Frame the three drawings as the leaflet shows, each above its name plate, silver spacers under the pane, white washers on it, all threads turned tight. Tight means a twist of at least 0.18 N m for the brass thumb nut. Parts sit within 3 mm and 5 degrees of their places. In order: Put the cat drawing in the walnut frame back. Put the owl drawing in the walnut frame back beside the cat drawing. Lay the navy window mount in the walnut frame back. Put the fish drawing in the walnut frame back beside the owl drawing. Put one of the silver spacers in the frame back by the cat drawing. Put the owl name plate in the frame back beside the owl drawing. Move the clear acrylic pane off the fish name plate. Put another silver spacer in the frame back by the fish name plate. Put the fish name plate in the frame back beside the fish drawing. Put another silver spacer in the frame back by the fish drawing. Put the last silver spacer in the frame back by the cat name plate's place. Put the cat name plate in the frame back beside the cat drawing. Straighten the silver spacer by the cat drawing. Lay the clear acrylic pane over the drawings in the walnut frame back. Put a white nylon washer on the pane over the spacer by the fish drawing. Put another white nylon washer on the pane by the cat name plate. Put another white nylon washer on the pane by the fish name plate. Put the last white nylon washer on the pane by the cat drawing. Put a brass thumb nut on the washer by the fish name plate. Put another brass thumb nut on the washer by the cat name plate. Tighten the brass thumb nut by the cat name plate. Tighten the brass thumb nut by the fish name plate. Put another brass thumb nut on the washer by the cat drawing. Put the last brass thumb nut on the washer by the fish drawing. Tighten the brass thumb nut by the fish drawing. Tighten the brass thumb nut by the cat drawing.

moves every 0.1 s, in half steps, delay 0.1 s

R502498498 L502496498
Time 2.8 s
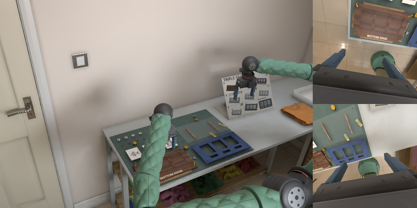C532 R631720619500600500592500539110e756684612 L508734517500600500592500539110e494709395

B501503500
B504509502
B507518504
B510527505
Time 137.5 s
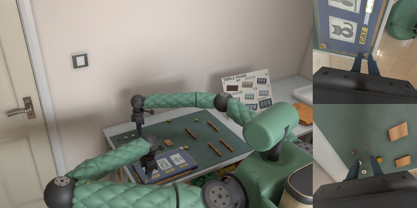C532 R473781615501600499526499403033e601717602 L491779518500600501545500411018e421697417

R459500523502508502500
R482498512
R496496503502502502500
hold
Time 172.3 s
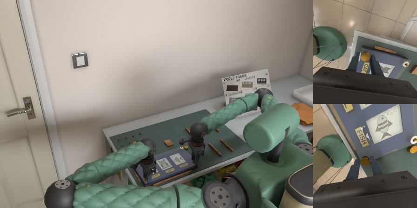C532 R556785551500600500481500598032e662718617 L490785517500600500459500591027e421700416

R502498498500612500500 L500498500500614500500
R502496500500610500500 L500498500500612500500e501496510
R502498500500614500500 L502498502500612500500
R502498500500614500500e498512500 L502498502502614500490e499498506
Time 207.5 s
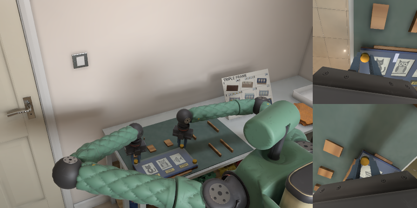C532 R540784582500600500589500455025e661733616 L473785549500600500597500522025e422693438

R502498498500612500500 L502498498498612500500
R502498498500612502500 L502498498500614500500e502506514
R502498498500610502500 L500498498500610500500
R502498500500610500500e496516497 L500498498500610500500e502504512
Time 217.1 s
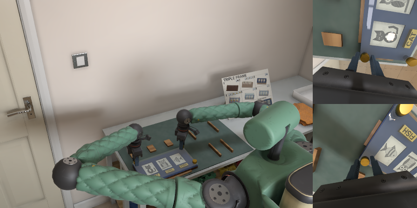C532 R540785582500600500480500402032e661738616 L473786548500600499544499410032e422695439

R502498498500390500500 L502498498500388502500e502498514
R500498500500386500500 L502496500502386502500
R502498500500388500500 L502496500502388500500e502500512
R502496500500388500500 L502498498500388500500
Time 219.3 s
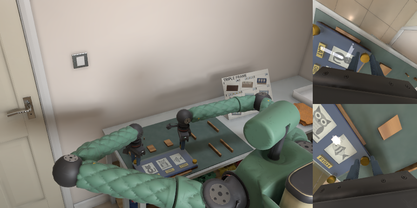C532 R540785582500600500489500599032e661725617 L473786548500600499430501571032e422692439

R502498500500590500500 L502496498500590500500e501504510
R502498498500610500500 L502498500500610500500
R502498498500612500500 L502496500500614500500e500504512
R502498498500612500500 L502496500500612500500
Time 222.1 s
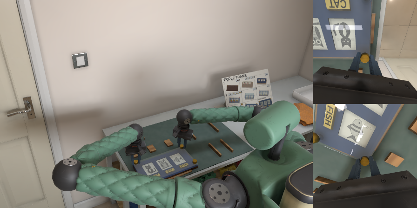C532 R540785582500600501413500549024e661747614 L473786548500600499401500485025e422696438

R502498498500548502500 L502496500500548500500e501502510
R502498498500496502510 L502496500500496500510
R502498498500440500507 L502496500500440500507
R502498498500404500500e497478506 L502496500502404500500e501500510
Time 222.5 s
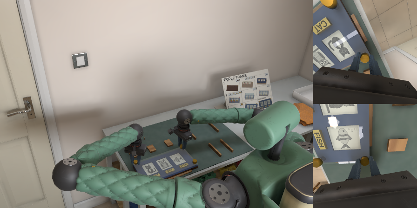C532 R540785582500600500437500577024e661750613 L473786548500600499402500522025e422696439

R502498498500388500500 L502498498502388500500
R502498498500388500500 L502496498500388500500e502496512
R502498498500386500500 L502498498500386500500
R502498498500386500500 L502496500500388502500
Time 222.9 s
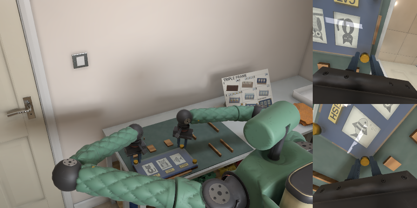C532 R540785582500600500401500515031e661745614 L473786548500600500413500451032e422696438

R502498498500386500500 L502496500500388502500e502500516
R502496500500388500500 L502496500500388500500
R502496500500388500500 L502496498500386500500e502494512
R502498498500390500500 L502498498500388500500
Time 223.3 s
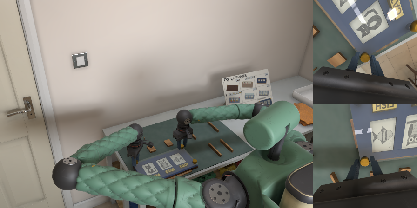C532 R540785582500600500421500438031e661741615 L473786548500600500475500403032e422695438

R502496498500390500500 L504496501500390502500
R502496500500386500500 L502498498500386502500e500502512
R502496500500386500500 L502496498500388500500
R502496498500388500500 L502496498500388500500e501500510
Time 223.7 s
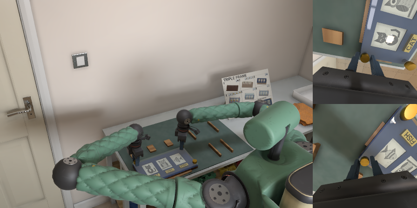C532 R540785582500600500489500401031e661737616 L473786548500600499553500415032e422695439

R502498498500386500500 L502498498500386500500e501498510
R502498500500388500500 L502496500500386502500
R502498500500388500500 L502496500500388502500e500502512
R502496498500386500500 L502496498500386500500e502498512
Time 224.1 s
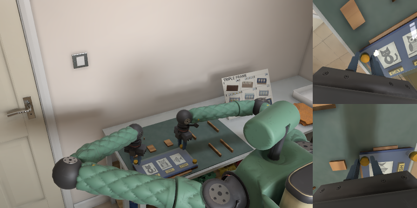C532 R540785582500600500564500423031e661734616 L473786548500600499598500479032e422694439

R502496498500388500500 L502496498502388500500
R502496498500390500500e496486501 L502498498500388500500e501500510
R502498498500386500500 L502498498500386500500
R502498500500386500500 L502496500500388502500e500498512
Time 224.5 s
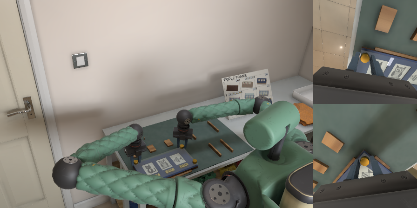C532 R540785582500600500600500493031e661731616 L473786548500600500583500556032e422694439

R502498500500388500500 L502496500500388502500
R502496500500388500500 L502496500500388500500e502500514
R502496498500386500500 L502496498500386500500
R502496498500388500500 L502496498500388502500e501496510
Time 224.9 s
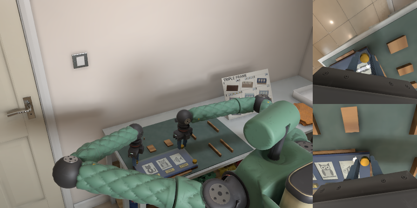C532 R540785582500600500574500568031e661728617 L473786548500600499517501599032e422693439

R502498498500386500500 L502496498500386502500
R502498500500390500500 L502496500502390502500e502496512
R502498500500422500500 L502498498502422500500
L502496498500468500500
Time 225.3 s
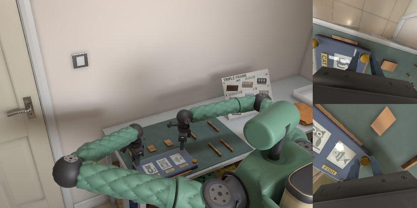C532 R540785582500600500503500600031e661726617 L473786548500600499441500581032e422692439

R502496498500494500500 L502498498500494500500
hold
hold
hold
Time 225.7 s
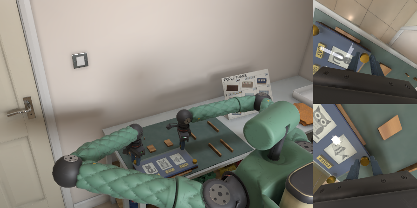C532 R540785582500600500489500599031e661726617 L473786548500600500430500571032e422692439

R502498498500544500488 L502496498500544500487
R502498498500590500500 L502496498500590500500e502504514
R502498498500610500500 L502496498500610500500
R502498498500612500500e496510499 L502496500500610500500e500504512
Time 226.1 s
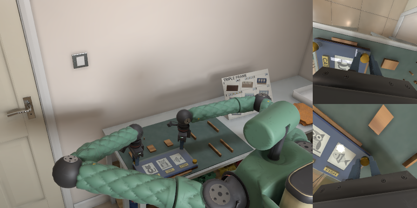C532 R540785582500600500529500596025e661727617 L473786548500600500464500593025e422693439

R502498498500612500500 L502496500500612500500
R502498498500614500500 L504496501500614500500e500500512
R502498498500610500490 L502496498498612500490
R502498498500612500500 L502496498498612500500
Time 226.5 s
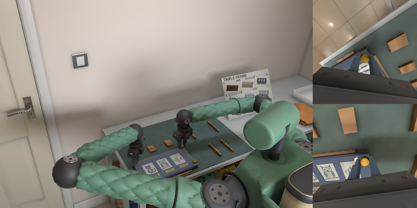C532 R540785582500600500589500546025e661728617 L473786548500600500542500591025e422693439

R502498498500612500500 L502496498500612500500e501504510
R502498498500614500500 L502496498500614500500
R502498498500614500500 L502496498500614500500
R502498498500614500500 L502496498498614500500e499506510
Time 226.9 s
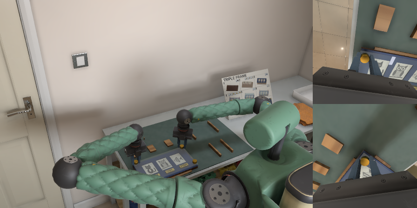C532 R540785582500600500595500468025e661731616 L473786549500600500595500533025e422694439

R502498498500612500500 L502496498498612500500
R502498500500612500500 L502496498500610500500e501500510
R502498498500612500500 L500496498500610500500
R502498498500614500500e496516497 L500496498500614500500e502502512
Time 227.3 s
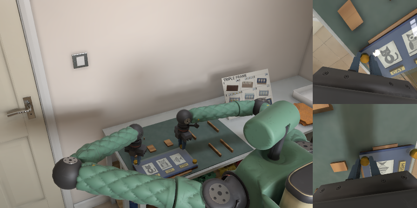C532 R540785582500600500542500409025e661735616 L473786548500600500589500454025e422694439

R502498498500610500500 L500496498498612500500
R502498498500610500500 L500496498498610500500e500502512
R502498498500612500500 L500496498500612500500
R502498500500614500500 L500496500500614500500e500504512
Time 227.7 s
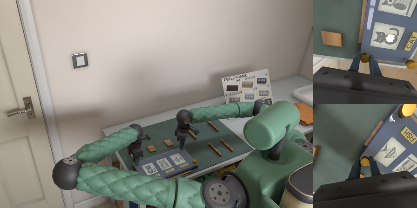C532 R540785582500600500464500407025e661737616 L473786548500600500529500404025e422695439

R502498498500614500500 L500496500500614500500
R502498500500614500500 L500496500500614500500e500502512
R502498498500614500500 L500496500500614500500
R502498498500612500500 L500496500500612500500e501500510
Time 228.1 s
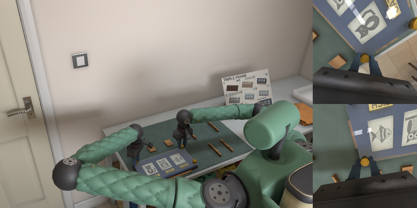C532 R540785582500600500408500461025e661741615 L473786548500600499451500413025e422696439

R502498498500614500500 L500496500500614500500
R502498498500612500500 L500496500502612500500e501502508
R502498498500612500500 L500496500502612500500
R502498498500612500500e497522496 L502496500500612500500e500502512
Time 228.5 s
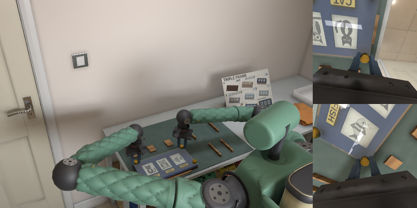C532 R540785582500600500408500540025e661746614 L473786548500600499403500475025e422696438

R502498498500592500500 L502496500500592500500
R504498499500548500500 L502496500500548500500
R502498498500494500510 L502496500500494500510
R502498498500438500507 L502496500500438500507e502500514
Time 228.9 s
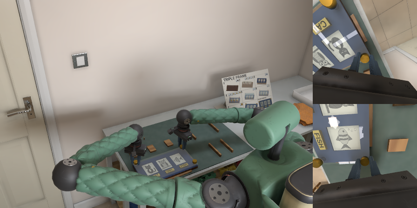C532 R540785582500600500439500580025e660749613 L473786548500600499403500525025e422696438

R502498500500398500500 L502496500500400500500
R504498501500384500500 L502496500500386500500e501498510
R504498499500384500500 L502498498500386500500
R502496498500384502500 L502498498500384502500e502496514
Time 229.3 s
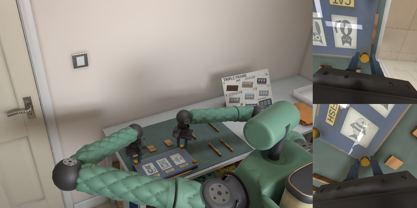C532 R540786582500600500402500522032e661746614 L473786548500600499409500458032e422696438

R500496500500384500500 L502498498500384502500
R502498500500382500500 L504496501500382502500e500500512
R502496498500384500500 L502496500502384500500
R502496498500384500500 L502496500502386502500e501498510
